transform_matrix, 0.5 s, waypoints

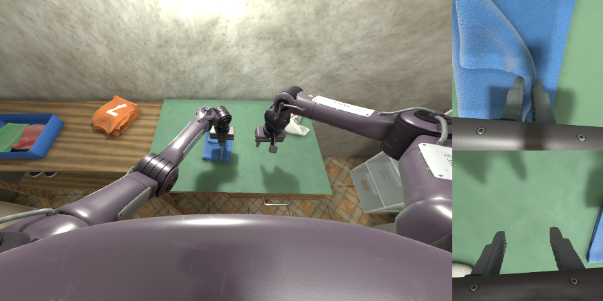R 524 -175 132, 12 0 -99, 1 100 0, 52. L 578 16 55, 2 0 -100, -8 -100 0, 9. Base. Head 0 60. Camera 124 -2 778, 49 0 -87, 0 -100 0
right matrix: -0.993 0.006 0.120 0.524 0.006 1.000 0.000 -0.175 -0.120 0.001 -0.993 0.132; gripper: 0.052
left matrix: 0.996 -0.082 0.024 0.578 -0.082 -0.997 -0.003 0.016 0.025 0.001 -1.000 0.055; gripper: 0.009
base: 0.000 0.000 0.000
head: -0.001 1.048

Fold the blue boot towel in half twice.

right matrix: -0.993 0.006 0.120 0.523 0.006 1.000 -0.001 -0.174 -0.120 0.000 -0.993 0.132
left matrix: 0.996 -0.083 0.025 0.578 -0.082 -0.997 -0.004 0.009 0.025 0.002 -1.000 0.041; gripper: 0.005
head: 0.015 1.042
